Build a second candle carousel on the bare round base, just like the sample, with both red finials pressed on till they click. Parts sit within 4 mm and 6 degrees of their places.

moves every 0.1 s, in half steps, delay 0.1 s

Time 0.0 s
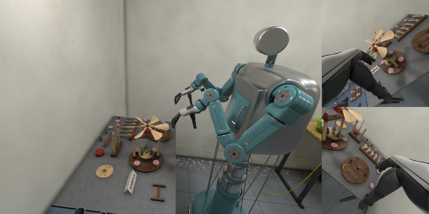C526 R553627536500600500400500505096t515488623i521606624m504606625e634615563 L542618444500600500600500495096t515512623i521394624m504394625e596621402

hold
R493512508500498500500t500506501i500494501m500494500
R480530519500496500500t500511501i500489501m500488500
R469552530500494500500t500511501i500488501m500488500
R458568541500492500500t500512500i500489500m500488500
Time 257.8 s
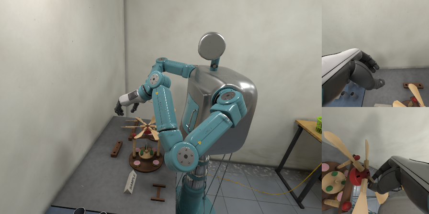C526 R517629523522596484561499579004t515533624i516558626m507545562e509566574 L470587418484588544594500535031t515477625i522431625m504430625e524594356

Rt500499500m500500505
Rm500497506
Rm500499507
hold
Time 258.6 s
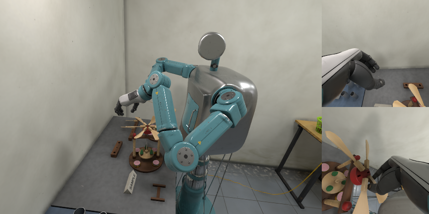C526 R517629523522596484561499579008t515531624i515563626m506543573e509566574 L470587418484588544594500535031t515477625i522431625m504430625e524594356

R500492500499502502500t500498500i500501499
R500480500499506502500
R499472502500518504500
R496474502498538508500
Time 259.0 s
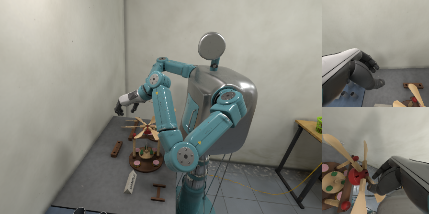C526 R517626523520596483564500577009t515529624i515564625m506543574e509565575 L470587418484588544594500535031t515477625i522431625m504430625e524594356

R492480502497552512500e541482537
R485484503499560513500
R473486503501566510500
R461488503503568506500
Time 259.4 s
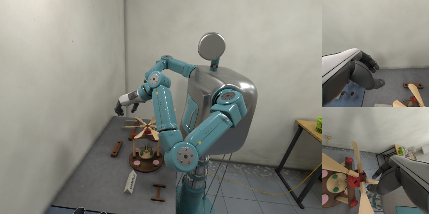C526 R512621523501597477591508541010t515529624i515564625m506543574e519562583 L470587418484588544594500535031t515477625i522431625m504430625e524594356

R449494505506568501500
R434500506506568497500
R427512507506566494500
R425524506507566492500e490502494
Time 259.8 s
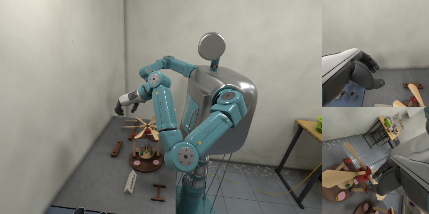C526 R499621525493598484599506492010t515529624i515564625m506543574e521563584 L470587418484588544594500535031t515477625i522431625m504430625e524594356

R427540507507568492500e487506490
R430556510506568494500e489514491
R438572511505566496500
R445586512504564498500
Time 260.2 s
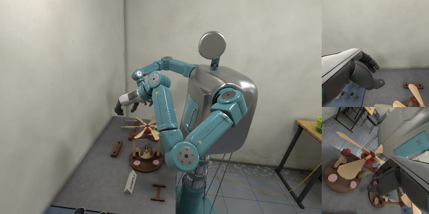C526 R484633527493599492583502445010t515529624i515564625m506543574e518565582 L470587418484588544594500535031t515477625i522431625m504430625e525593356

R447594511504560498500
R450596511504558498500
R453596510504558498500e486534485
R453596510502560497500e485536482
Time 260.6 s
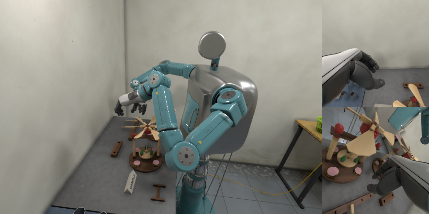C526 R474651529494600498556501417010t515529624i515564625m506543574e516571580 L470587418484588544594500535031t515477625i522431625m504430625e525593356

R447594511500562496500e484544479
R445592512501564494500e484550475
R447582511500560496500e485548473
R454564508499550497500
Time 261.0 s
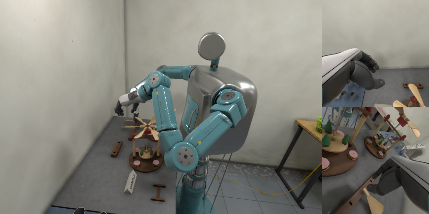C526 R463670532499600501512501401010t515529624i515564625m506543574e512581575 L470587418484588544594500535031t515477625i522431625m504430625e524594356

R469542505498534499500
R486520501500516500500
hold
R501500498499500502500
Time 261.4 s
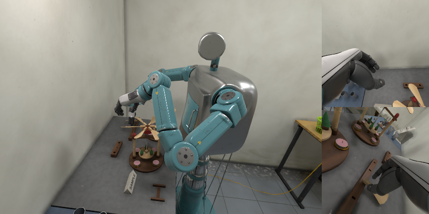C526 R457678533501600501491501400010t515529624i515564625m506543574e510587571 L470587418484588544594500535031t515477625i522431625m504430625e524594356

hold
hold
R499512497
R499524497
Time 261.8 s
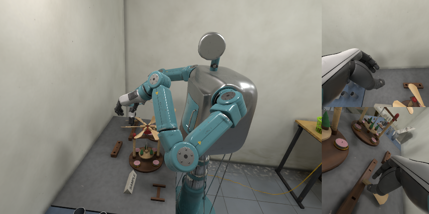C526 R457678533500600500491500400010t515529624i515564625m506543574e511587571 L470587418484588544594500535031t515477625i522431625m504430625e524594356

R499526497
R500524500
R500516500
hold
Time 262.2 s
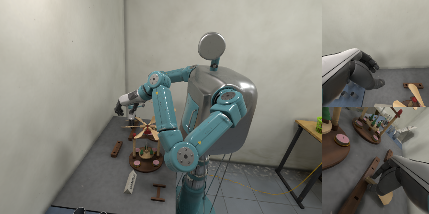C526 R457683533500600500492500400010t515529624i515564625m506543574e510591569 L470587418484588544594500535031t515477625i522431625m504430625e524594356

hold
Rt500503500i500499500
Rt500505500i500497501
Rt500505500
Rt500505500i501495500
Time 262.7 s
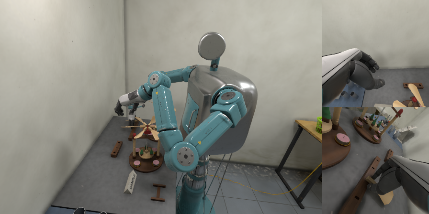C526 R457683533500600500492500400007t515531625i515562626m506543574e510591568 L470587418484588544594500535031t515477625i522431625m504430625e524594356

Rt500505500i501493500
Rt500505500
Rt500501500i501493500
Rt500502499
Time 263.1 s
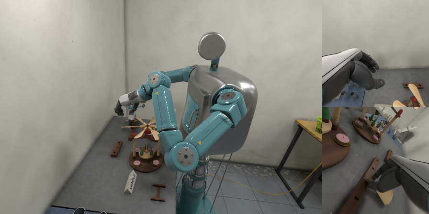C526 R457683533500600500492500400000t516535625i516558627m506543574e510591568 L470587418484588544594500535031t515477625i522431625m504430625e524594356

Rt500506498i501492497m500500499
Rt500511497i501489496m500500497
R502500501t501512496i502489495
R501486503m500500497
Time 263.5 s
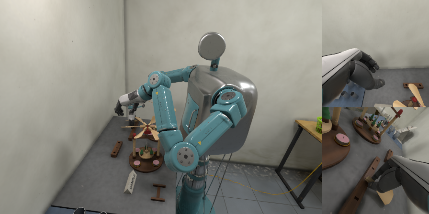C526 R457683533500600500492500400000t515536625i516556626m506543572e510591569 L470587418484588544594500535031t515477625i522431625m504430625e524594356

R499466502500498500500t501510497m500500497
R503448499500494500500m500500497
R509438496500490500500
R525426493500484500500m500500497
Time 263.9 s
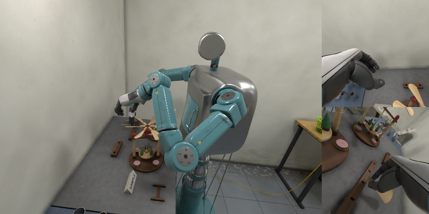C526 R458675533500600500494500400000t515536624i517556626m506544569e511587572 L470587418484588544594500535031t515477625i522431625m504430625e524594356

R539418488500482500500
R553420484501482498500t501510497m500500497e531446539
R561426482499482497500e533452535
R564428481499484497500m500500497
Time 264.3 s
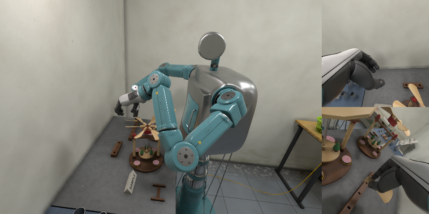C526 R467658530499600501507501400000t515536624i517556626m506544566e516577580 L470587418484588544594500535031t515477625i522431625m504430625e524594356

R565428484499484497500
R559422485499484497500
R556418486501484498500m500501499
R555418488500484500500
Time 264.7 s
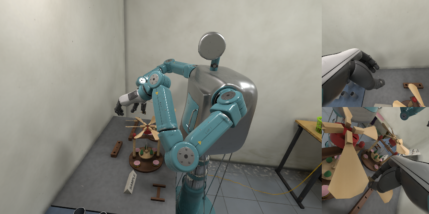C526 R480642527500600500519500402000t515536624i517556626m506544563e525569587 L470587418484588544594500535031t515477625i522431625m504430625e525594356

R556420491498482499500
R565432496499482497500
R573446498499482497500
R570466499498484499500
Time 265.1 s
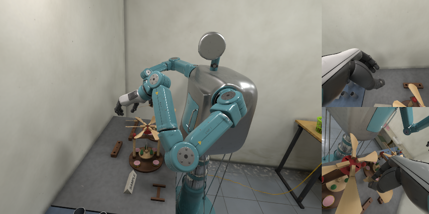C526 R493626525499600501531501405000t515536624i517556626m506545563e534566592 L470587418484588544594500535031t515477625i522431625m504430625e525594356

R558486499498488499500
R532496500501492498500
hold
R500500500
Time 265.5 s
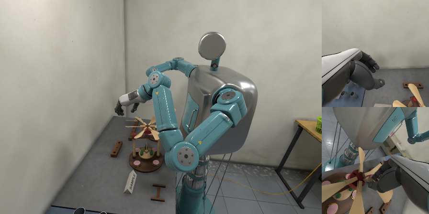C526 R503623525499600501539501408000t515536624i517556626m506545563e541565594 L470587418484588544594500535031t515477625i522431625m504430625e525594356

Rt502510497
R500500500498500499500
R500500500
R500502500496504502500
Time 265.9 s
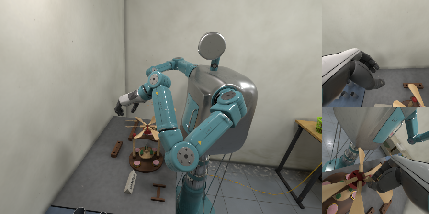C526 R503623525500600500539500408000t516536624i517556626m506545563e541565594 L470587418484588544594500535031t515477625i522431625m504430625e525594356

R503504499493512508500
R504504500493514508500
R502506501
R500510500499502502500
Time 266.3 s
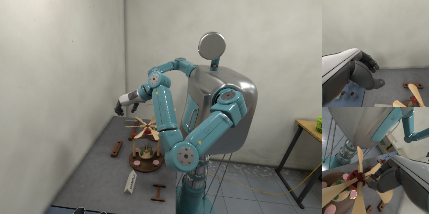C526 R504624525496600496532498405000t516536624i517556626m506545563e546566596 L470587418484588544594500535031t515477625i522431625m504430625e525594356

R497514501
R500514500
hold
hold
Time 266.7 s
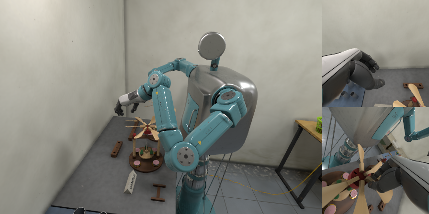C526 R504627525495600496532498405000t516536624i517556626m506545563e546566596 L470587418484588544594500535031t515477625i522431625m504430625e525594356

hold
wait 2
R500506500
R498510499500498500500
R497510498503496499500
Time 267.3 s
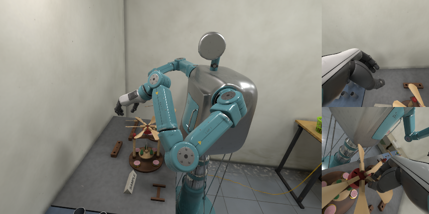C526 R504627525495600496532498405000t516536624i517556626m506545563e546566595 L470587418484588544594500535031t515477625i522431625m504430625e525594356

R495508497503496499500
hold
R497500501
hold
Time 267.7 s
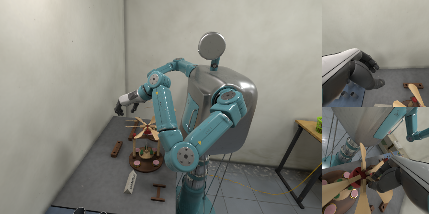C526 R503629524496600497534499406000t516536624i517556626m506545563e544566595 L470587418484588544594500535031t515477625i522431625m504430625e525594356

hold
hold
Rt502508498i501492498
Rt501503499i500497499
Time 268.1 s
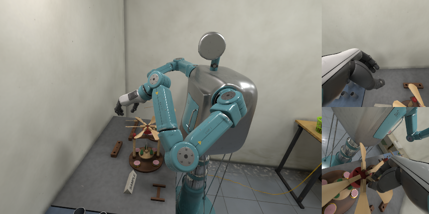C526 R503628525496600497534499406000t516536624i517556626m506545563e543566595 L470587418484588544594500535031t515477625i522431625m504430625e525594356

Rt500499500i500500499
Rt500498500i500501500
Rt500498500i500502500
Rt500498500i500502500
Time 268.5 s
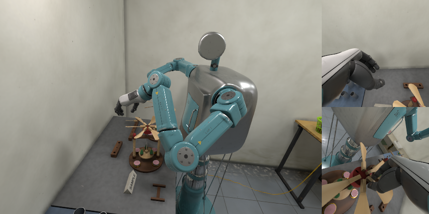C526 R503628525496600497534499406002t516534625i517558626m506545563e543566595 L470587418484588544594500535031t515477625i522431625m504430625e525594356

Rt500496500i500505500m500500502
Rt499497500i499504500
Rm500499507
Rm500499504
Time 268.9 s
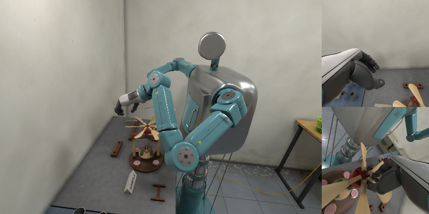C526 R503628525496600497534499406008t516531625i516562626m506545564e543566595 L470587418484588544594500535031t515477625i522431625m504430625e525594356

Rm500498505
Rm500499504
hold
Rm500500502
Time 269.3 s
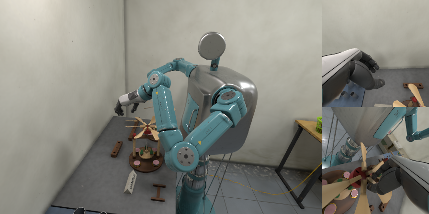C526 R503628525496600497534499406007t515530625i516563626m506542571e543566595 L470587418484588544594500535031t515477625i522431625m504430625e525594356

Rm500501502
R500498500t500499500i499502500
R500484500
R495468501503504499500t500499500m500500501
R477464508504510498500m500500501
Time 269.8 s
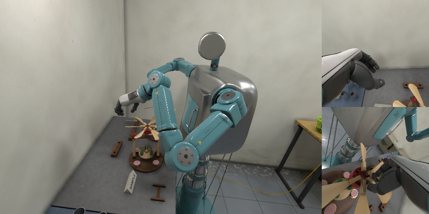C526 R503627525496600497534499406009t515530625i515564626m506543573e544566595 L470587418484588544594500535031t515477625i522431625m504430625e525594356

R458470517504514498500
R431482527504516498500
R414496534504516498500e457490487
R409512538504514498500e451488485
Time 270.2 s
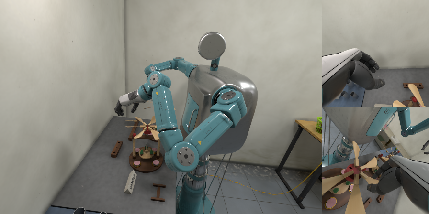C526 R494621528497600500525501403010t515529625i515565626m506543574e541565594 L470587418484588544594500535031t515477625i522431625m504430625e525594356

R412526541504514500500
R422546543503514499500
R438566543501514498500
R456582541500512500500
